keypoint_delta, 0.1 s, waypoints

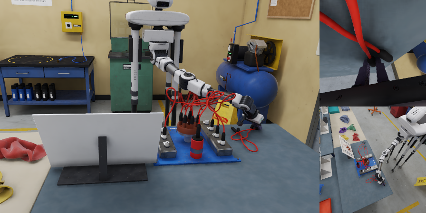R 596 589 1368, 55 75 36, -55 0 84, 16. Base. Camera 605, 1 33 94, 100 -4 0

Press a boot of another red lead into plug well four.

R501474498491499516507499490 B500500500
